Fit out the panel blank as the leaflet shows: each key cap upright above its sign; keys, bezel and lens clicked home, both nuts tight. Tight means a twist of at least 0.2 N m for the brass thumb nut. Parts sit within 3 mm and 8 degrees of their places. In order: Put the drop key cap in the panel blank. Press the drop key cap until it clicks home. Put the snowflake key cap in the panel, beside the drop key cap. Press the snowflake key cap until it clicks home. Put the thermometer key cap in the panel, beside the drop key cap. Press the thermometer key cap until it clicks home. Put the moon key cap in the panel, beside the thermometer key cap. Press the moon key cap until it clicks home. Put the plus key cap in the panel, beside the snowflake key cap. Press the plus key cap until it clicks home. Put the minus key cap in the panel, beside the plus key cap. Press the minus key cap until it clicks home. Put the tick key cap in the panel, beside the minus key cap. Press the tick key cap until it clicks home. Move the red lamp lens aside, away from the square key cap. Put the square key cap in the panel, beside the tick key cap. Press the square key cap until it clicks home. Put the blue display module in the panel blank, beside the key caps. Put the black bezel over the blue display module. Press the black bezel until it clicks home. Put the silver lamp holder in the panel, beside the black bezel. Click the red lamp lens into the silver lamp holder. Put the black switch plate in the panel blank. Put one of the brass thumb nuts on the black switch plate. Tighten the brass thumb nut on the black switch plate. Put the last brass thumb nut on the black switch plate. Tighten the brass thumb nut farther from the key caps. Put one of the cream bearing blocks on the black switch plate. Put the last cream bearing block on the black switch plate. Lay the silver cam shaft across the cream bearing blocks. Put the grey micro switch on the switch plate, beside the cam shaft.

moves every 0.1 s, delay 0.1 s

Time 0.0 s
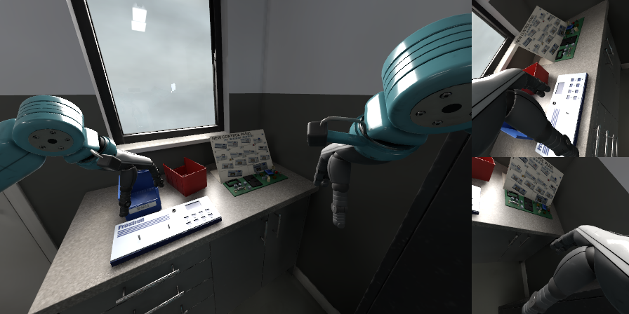C522 R543546311500600500525500597096t515488623i521606624m504606625e603513259 L442560334500600500475500403096t515512623i521394624m504394625e378548285 E513523

hold
R500497500 L500497500
R500490499e499499504 L500490499e503497503
R499481499e498495505 L500481499e505492503
R499475499e497489504 L500475499e506487504
R500474499e497486502 L500473499e507486505
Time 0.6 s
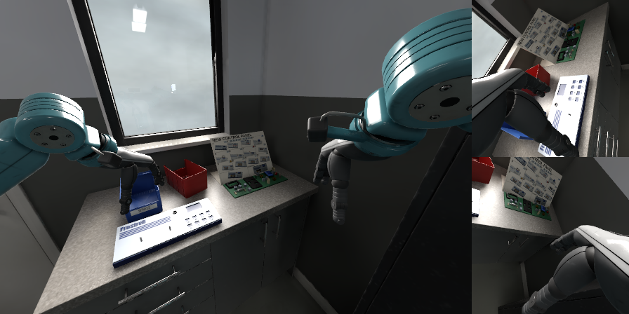C522 R543544312500600500524500597096t515488623i521606624m504606625e603517262 L442559335500600500475500403096t515512623i521394624m504394625e380551288 E513523

R501475500e497485501 L500475501e506485504
R501479501e498486501 L500480501e505486502
R500485501e499487501 L500485501e503487499
R500493501e500493501 L500492501
Re500499501
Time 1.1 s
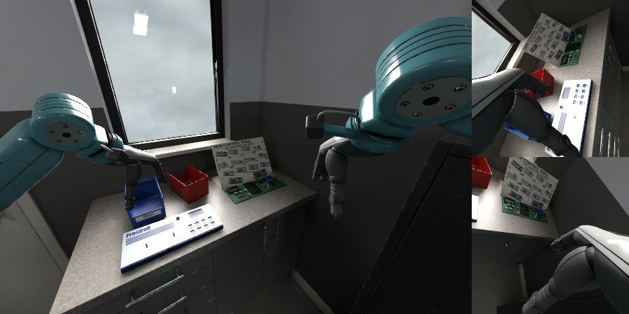C522 R544545315500600500525500597096t515488623i521606624m504606625e603521265 L443560338500600500475500403096t515512623i521394624m504394625e383555292 E513523

hold
R500499501
hold
hold
B500500502
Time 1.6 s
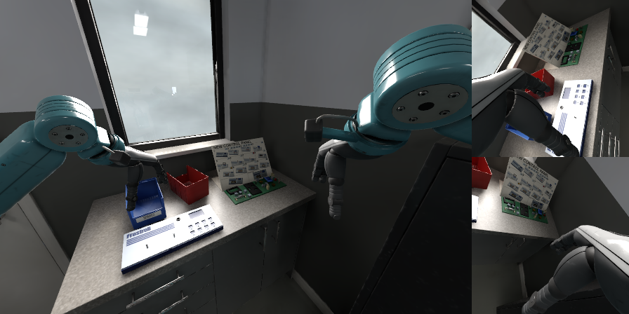C522 R544546315500600500525500597096t515488623i521606624m504606625e603521265 L443560338500600500475500403096t515512623i521394624m504394625e383555292 E513523

B502501512
B505504528
B508506544
B509507556
B510508563
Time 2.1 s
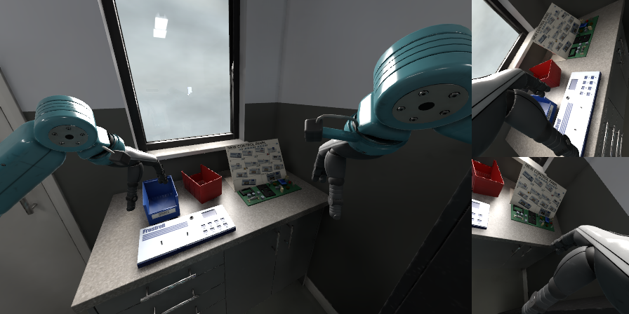C522 R544546315500600500525500597096t515488623i521606624m504606625e603521265 L443560338500600500476500403096t515512623i521394624m504394625e383555292 E513523

B511508564
B510507561
B509506553
B507505540
B504503524
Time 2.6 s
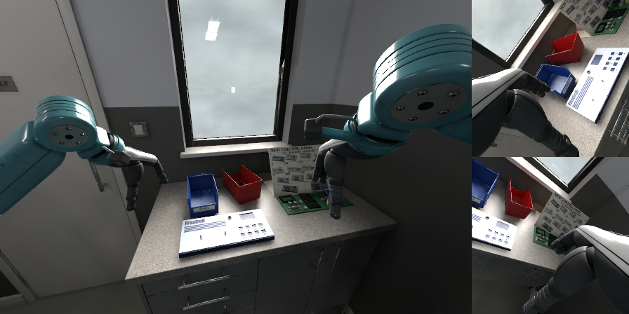C522 R544546315500600500525500597096t515488623i521606624m504606625e603521265 L443560338500600500475500403096t515512623i521394624m504394625e383555292 E513523

B502501509
B503496507
B508489516
B514481528
B520475538
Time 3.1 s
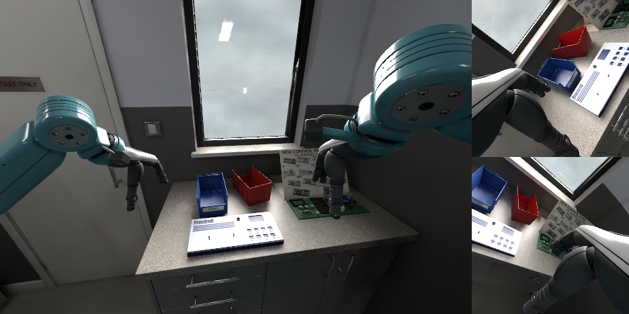C522 R544546315500600500525500597096t515488623i521606624m504606625e603521266 L443560338500600500475500403096t515512623i521394624m504394625e383555292 E513523

B525470547
B529465555
B532461562
B536458568
B538455572
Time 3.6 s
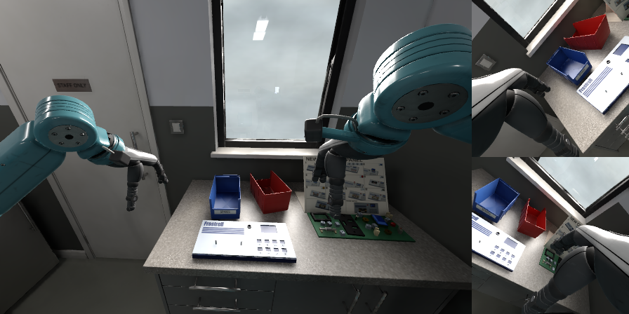C522 R544546315500600500525500597096t515488623i521606624m504606625e603521266 L443560338500600500475500403096t515512623i521394624m504394625e383555292 E513523

B540454575
B541453576
B540453576
B539454574
B537456571
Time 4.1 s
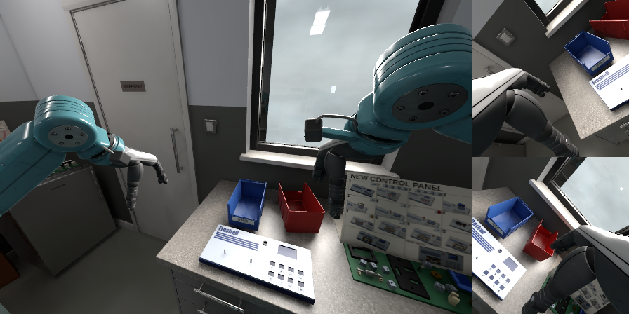C522 R544546315500600500525500597096t515488623i521606624m504606625e602521266 L443560338500600500475500403096t515512623i521394624m504394625e382555292 E513523

B535459566
B532463560
B527467553
B522472545
B518478535
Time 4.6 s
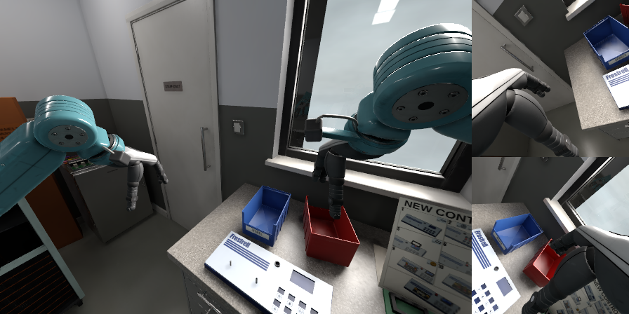C522 R544546315500600500525500597096t515488623i521606624m504606625e602521265 L443560338500600500475500403096t515512623i521394624m504394625e382555292 E513523

B513484525
B507491515
hold
hold
hold
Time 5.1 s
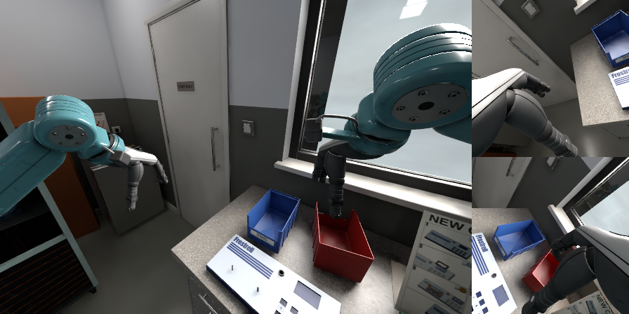C522 R544546315500600500525500597096t515488623i521606624m504606625e603521266 L443560338500600500476500403096t515512623i521394624m504394625e383555292 E513523

hold
hold
hold
hold
E496501
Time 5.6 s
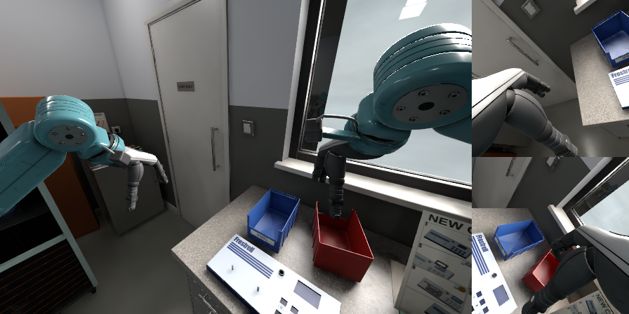C522 R544546315500600500525500597096t515488623i521606624m504606625e603521265 L443560338500600500475500403096t515512623i521394624m504394625e383555292 E513523

E478508
E448520
E414533
E387543
E374547
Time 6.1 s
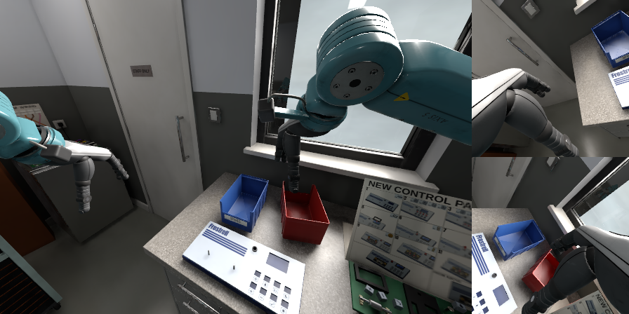C528 R520544325500600500500500600096t515488623i521606624m504606625e590519291 L417558322500600500500500400096t515512623i521394624m504394625e370553262 E498528

E376546
E394540
E425528
hold
hold
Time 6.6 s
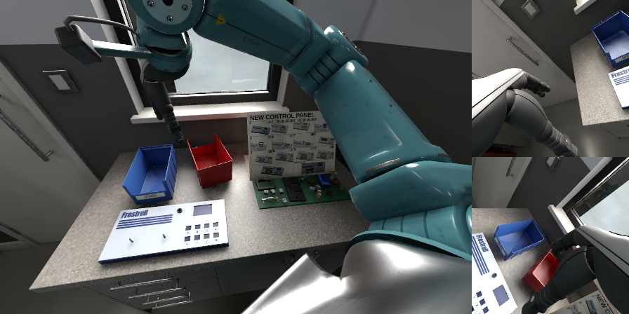C540 R461539322500600500443500582096t515488623i521606624m504606625e537514334 L377553262500600500557500418096t515512623i521394624m504394625e372548186 E464541

hold
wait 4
Rm500499500
Ri498500500m500488501
Ri496500500m500457488
Ri495500500m501441464
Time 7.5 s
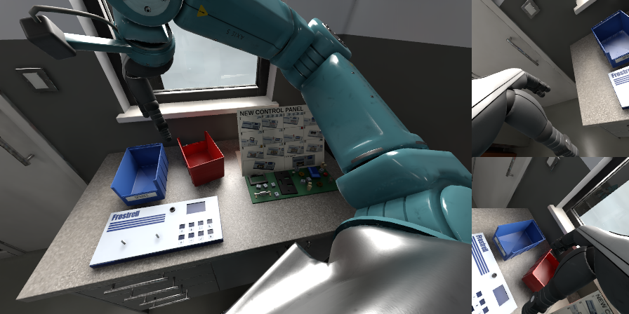C541 R460538322500600500442500581096t515488623i520606624m504600626e535514334 L377553260500600500558500419096t515512623i521394624m504394625e373547184 E463541

Ri496500500m502454454
Rm502478463
Rm501495483
Rm500498493
Rm500499495
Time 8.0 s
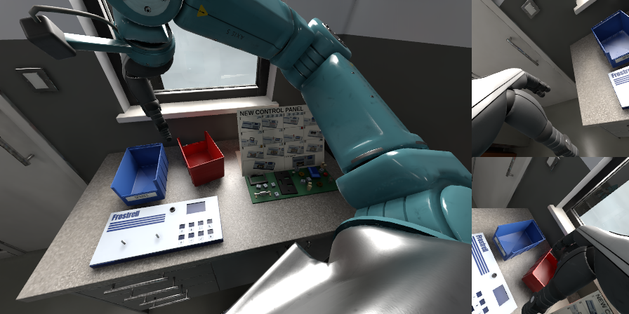C541 R460538322500600500442500581072t515488623i516605624m506544579e535514334 L377553260500600500558500419096t515512623i521394624m504394625e373547184 E463541

R500501500
R500504499498500500500
R500510497495499499500
R500518494492498498500
R500526491488498497500e502511504
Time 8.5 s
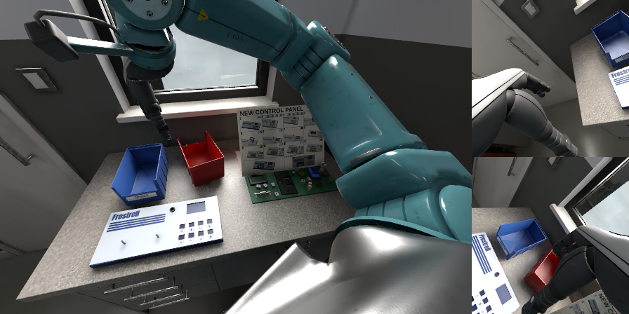C541 R459540321500600497441503581072t515488623i516605624m506543574e536515335 L377553260500600500558500419096t515512623i521394624m504394625e373547184 E463541

R500533487484498496500e504514505
R502539482480498495500e504519506
R504544477476498495500e505526507
R507545471472499494500e507528507
R509546465468501494500e509530506
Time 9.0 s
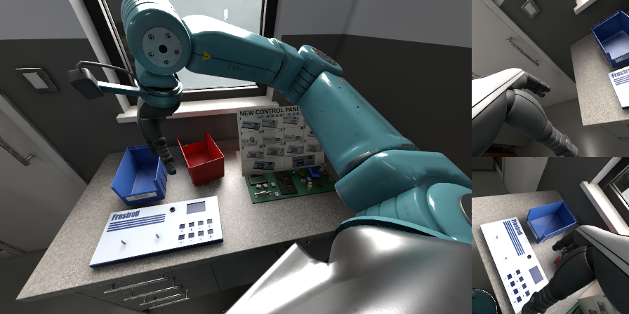C541 R461561310509592461440536571072t515488623i516605624m506543574e538527338 L377552260500600500558500419096t515512623i521394624m504394625e373547184 E463541

R510542458463505494500e511534505
R509535451457510493500e514537504
R504523449454516493500e515536502
R496507453453522492500e514532500
R488491461453527491500e512528498
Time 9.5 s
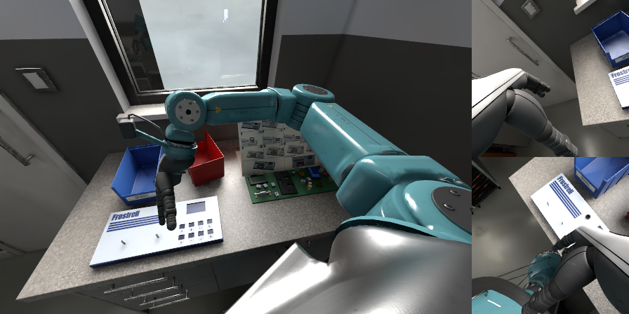C541 R463576283503540408455583534072t515488623i516605624m506543574e544545340 L377553260500600500558500419096t515512623i521394624m504394625e373547184 E463541

R479477472453531489500e512522498
R471467485453534486500e510518498
R466461498452535483500e505516497
R464459510451534481500e505513498
R465461522448533479500
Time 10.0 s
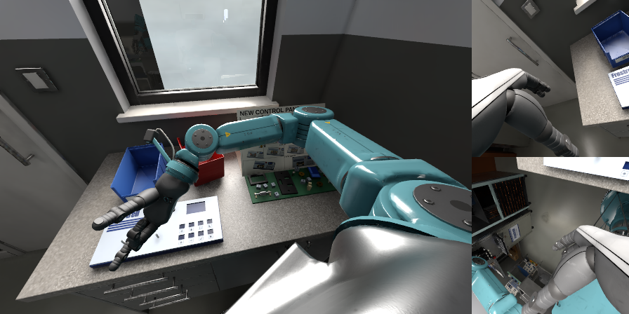C541 R450561274454471416478595479072t515488623i516605624m506543574e548553339 L377553260500600500558500419096t515512623i521394624m504394625e373547184 E463541

R468466531446532477500
R472473539443530477500
R478484544441528477500
R484496546440526478500
R490506545439525479500e502508498
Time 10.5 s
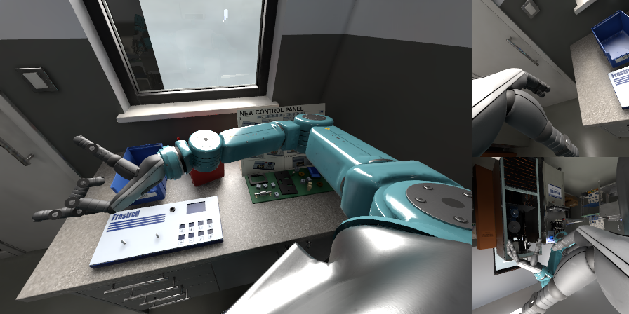C541 R431545298409460511473535410072t515488623i516605624m506543574e550559338 L377553260500600500558500419096t515512623i521394624m504394625e373547184 E463541

R496516543439525480500
R502525539440525481500e502506498
R509533533442526483500e502507498
R515538527444527484500e501507498
R520540521447528486500e501506498
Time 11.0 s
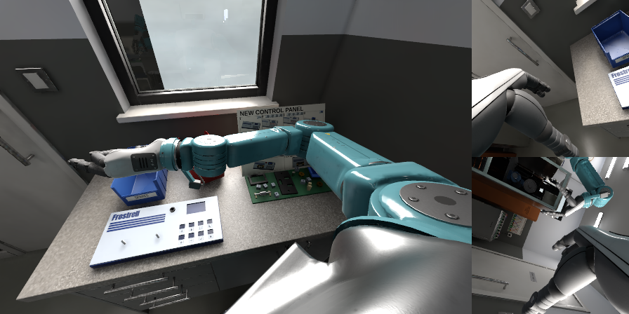C541 R433560320426535558432457440072t515488623i516605624m506543574e551562337 L377553260500600500558500419096t515512623i521394624m504394625e373547184 E463541

R524541515450529487500e501506498
R528540509454529487500e501505498
R531538504459530487500e500504499
R533535501464530487500e500505498
R535531498469530488500e500505498
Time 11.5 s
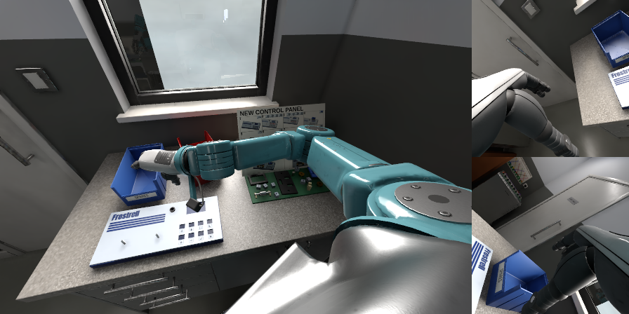C541 R449583324466589531413458526072t515488623i516605624m506543574e552565336 L377553260500600500558500419096t515512623i521394624m504394625e373547184 E463541

R536528496474529488500e500504499
R535523496478527488500e500504499
R533519495482525489500e499503499
R531515495486524489500e499503500
R529512495489521490500e499503499
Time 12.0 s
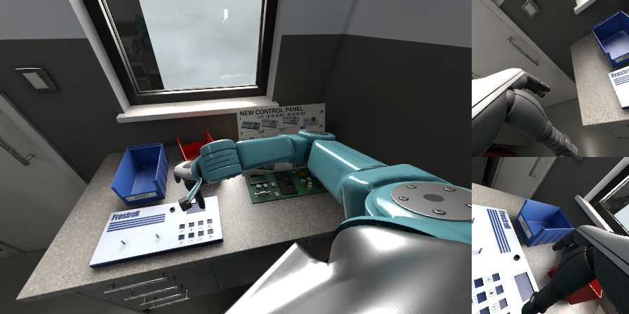C541 R469597320492600499435496576072t515488623i516605624m506543574e553567335 L377553260500600500558500419096t515512623i521394624m504394625e373547184 E463541

R526509495491518491500e499502499
R523507496493516492500
R519505497496513493500
R515503498497510494500
R510502499498507496500
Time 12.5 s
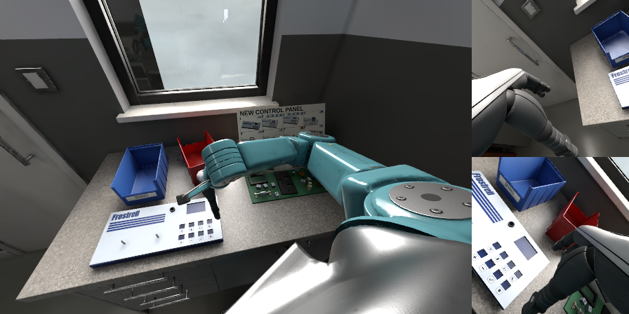C541 R482601317504599486462515591072t515488623i516605624m506543574e553569334 L377553260500600500558500419096t515512623i521394624m504394625e373547184 E463541

R506501499499504498500
hold
R501500500
hold
hold
R500505500t500501500i500495501e501498500
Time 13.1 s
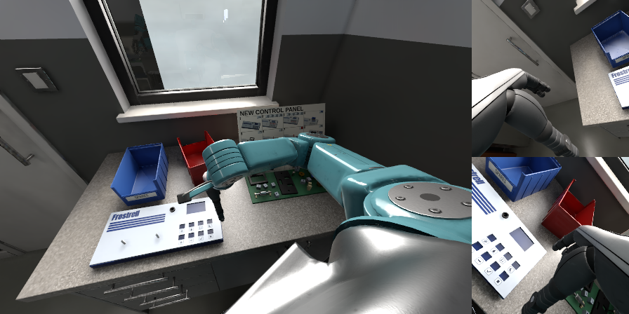C541 R484601317505599484467517593072t515488623i516605624m506543574e553569334 L377553260500600500558500419096t515512623i521394624m504394625e373547184 E463541

R500512500t500506501i500489501e503497500
R500522500t500511501i500484501e505499499
R500531500500500499500t500515501i500486500e507506497
R500535500t500514500i500487500e506511495
R500532500t500512500i500487500
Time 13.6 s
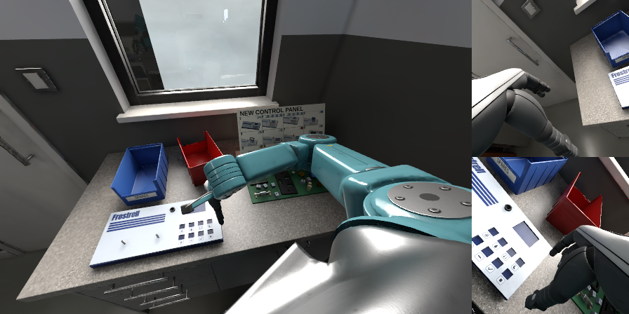C541 R484612317507598484467517593050t515501624i516588625m506543574e555569334 L377553260500600500558500419096t515512623i521394624m504394625e373547184 E463541

R500519500t500513500i500487500
R500506500t500513500i500488500
Rt500512500i500488500
Rt500510500i500494500
R500500500t500509500i500496500
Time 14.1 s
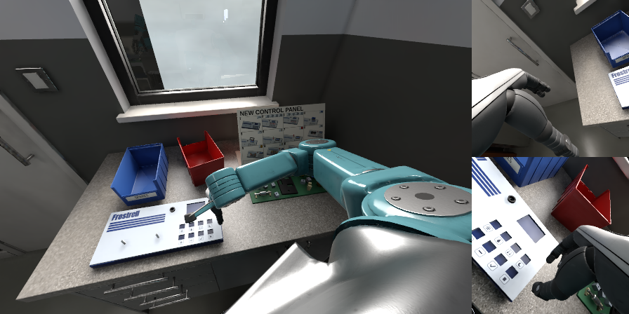C541 R484619317506598484467517593021t515520624i516569625m506543574e556573332 L377553260500600500558500419096t515512623i521394624m504394625e373547184 E463541

Rt500499500i499500500
Rt501507499i501489498m500500499
Rt500501500i500499500m500500501
Rt500504500i500499500m500500501
Rt500503500i500499500m500500501
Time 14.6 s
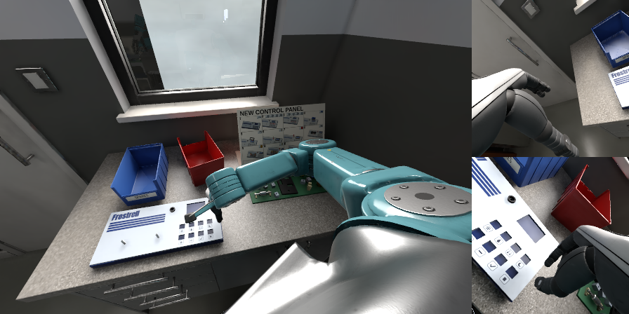C541 R484619317506598484467517593014t516525624i516565625m506543574e556573332 L377553260500600500558500419096t515512623i521394624m504394625e373547184 E463541

R504500504t499500500i499501500
R510499508499500500500t500505499i500497499
R518498515498500500500t501514496i502488496m500500497
R526497522497500499500t500501500i500501500m500501500
R536496529495500498500t500505499i500496499m500500498
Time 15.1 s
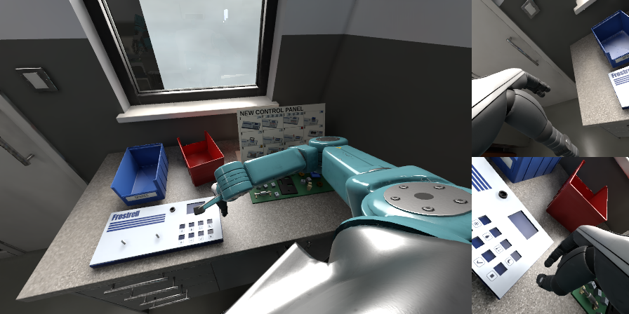C541 R492618323507598481467520592000t516535622i517557623m506543573e567568331 L377553260500600500558500419096t515512623i521394624m504394625e373547184 E463541

R543495536494499498500t499493502i498508503m500500502
R548495541493499497500m500500501
R550494542492499497500
R550494543492499497500
R550494543492499497500i500501500
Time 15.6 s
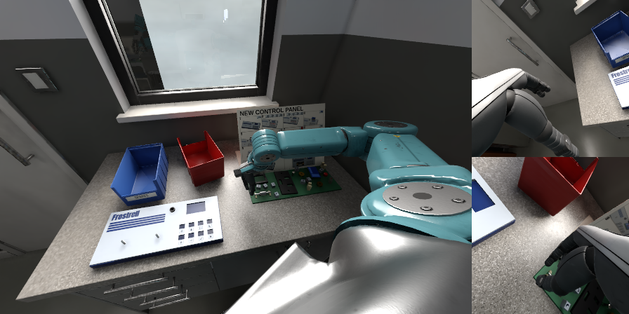C541 R517615342512594469467534588011t515529624i515565626m506544574e592552323 L377553260500600500558500419096t515512623i521394624m504394625e373547184 E463541

R550495543492499497500
R550495543492499497500
R548495541493499497500
R545495538494499497500
R539495532496499497500
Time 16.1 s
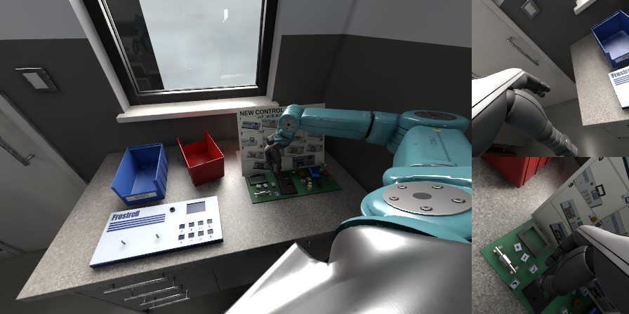C541 R544612363517588456468547582011t515528624i515565626m506544574e598546318 L377553260500600500558500419096t515512623i521394624m504394625e373547184 E463541

R531497525497499498500
R518498515
R506499506
R501500501
hold
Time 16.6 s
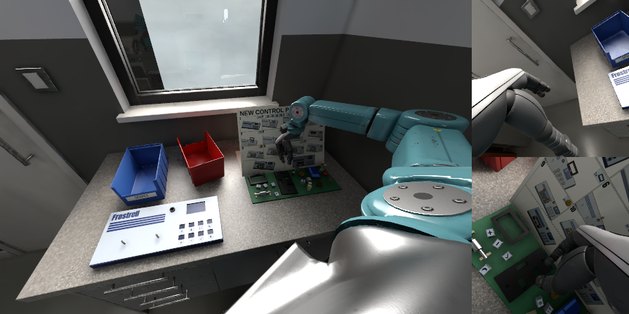C541 R553611370518587453468550580011t515528624i515565626m506544574e598546319 L377553260500600500558500419096t515512623i521394624m504394625e373547184 E463541

hold
R504500502500497500500
R508500505500494500500
R514500509500488500500
R518500512500481500500
R522500514500473500500
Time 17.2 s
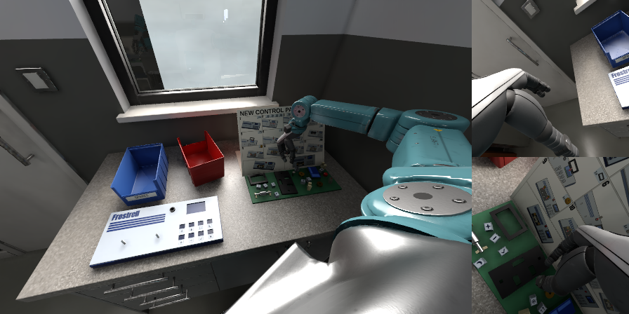C541 R557611373524587456457550575011t515528624i515565626m506544574e598546319 L377553260500600500558500419096t515512623i521394624m504394625e373547184 E463541

R526501516500468499500
R528501516501465499500
R527500516501466500500
R526499515500472500500e494500505
R522500513500479500500
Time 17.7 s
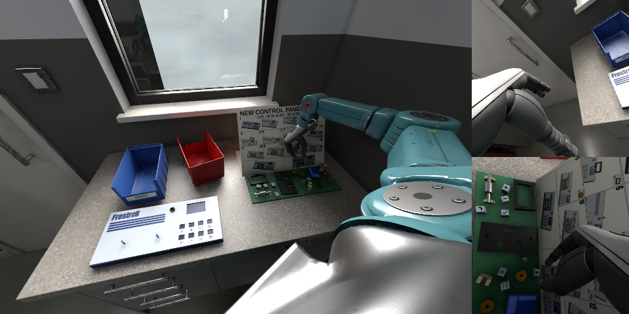C541 R571611381543587475425550544011t515528624i515565626m506544574e596548320 L377553260500600500558500419096t515512623i521394624m504394625e373547184 E463541

R512500508500488500500
R504501502
hold
hold
R500503500501498502500t500498500i500502500
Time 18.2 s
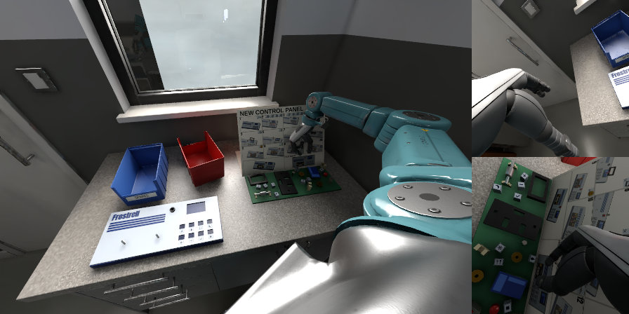C541 R577611385547587484418550528011t515528624i515565626m506544574e594548322 L377553260500600500558500419096t515512623i521394624m504394625e373547184 E463541

R500506500502496506500
R499510499503492511500
R499513498504488516500
R499515498503485522500
R500517499503483525500
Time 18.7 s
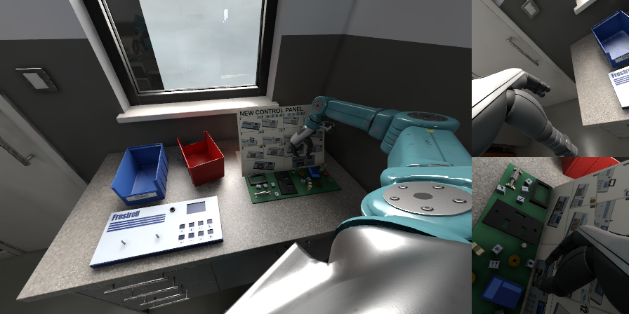C541 R576617384532595494407532518014t515526624i515567626m506544574e597548319 L377553260500600500558500419096t515512623i521394624m504394625e373547184 E463541

R499518501502485524500
R499516501501488519500
R499510500501492511500
hold
R500500500
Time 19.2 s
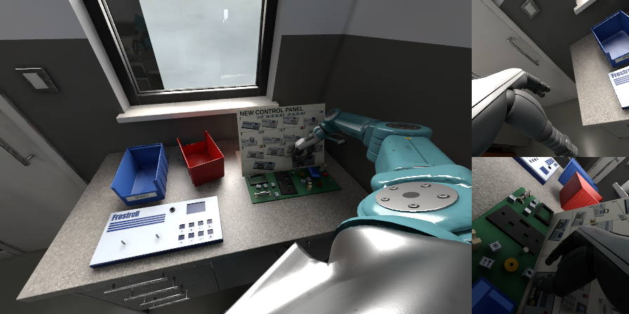C541 R574624385500600500400500497014t515526624i515567626m506544574e592555322 L377553260500600500558500419096t515512623i521394624m504394625e373547183 E463541

hold
hold
R500505497
R500509494
R500513494
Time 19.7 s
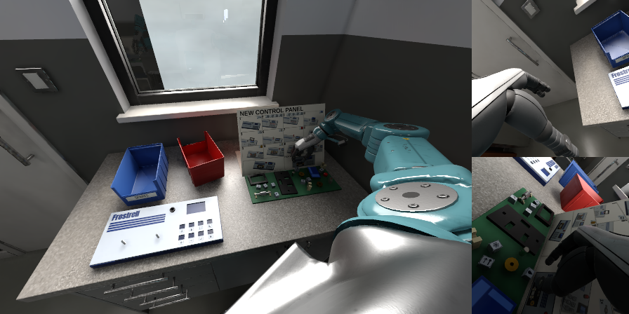C541 R574625384500600500400500497014t515526624i515567626m506544574e593556322 L377553260500600500558500419096t515512623i521394624m504394625e373547184 E463541

R500515496
R500516499
R500514500
R500510500
R500506499
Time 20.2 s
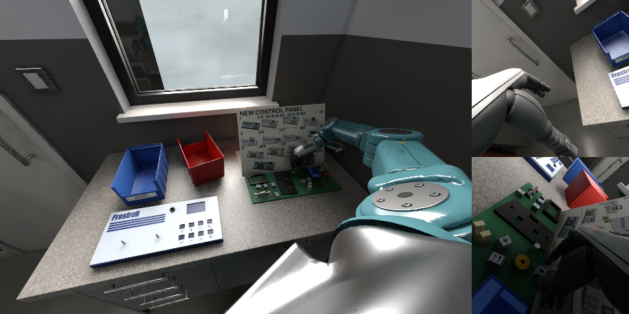C541 R574633383500600500400500497014t515526624i515567626m506544574e591559322 L377553260500600500558500419096t515512623i521394624m504394625e373547184 E463541

R500503500
hold
hold
hold
Rt500505500i500495500
R500500500499499500500
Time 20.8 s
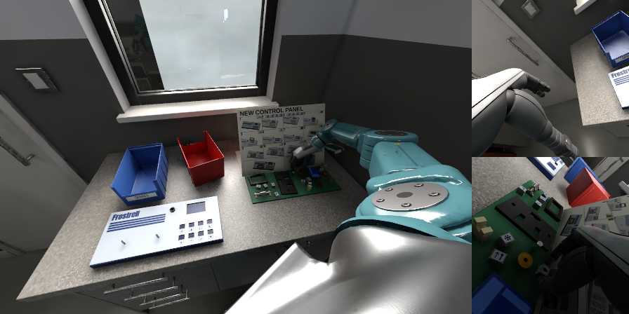C541 R574634383500600500400500497014t515526624i515567626m506544574e590560322 L377553260500600500558500419096t515512623i521394624m504394625e373547184 E463541

R500500500499500500500i500495500
Rt500504500i500494500
Ri500494500
R500500500501499500500t500499500i500498499
R500500500500500500500t501505499i501494498m500500499
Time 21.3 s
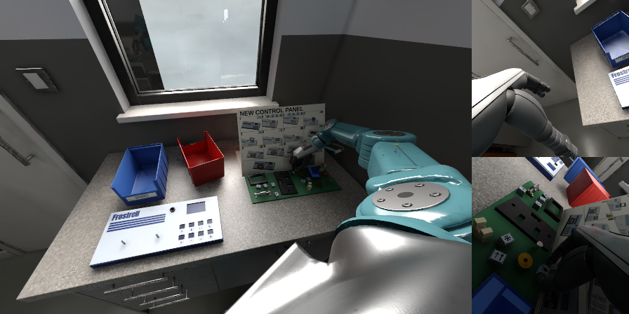C541 R574634383500600500400500497007t515531625i515561626m506544574e590560323 L377553260500600500558500419096t515512623i521394624m504394625e373547184 E463541

R500499500500501500500t501510497i502490496m500500497
R500493500t502514496i502488496
R500485499m500500497
R496475497t501514496i502488496m500500497
R489469493m500500497
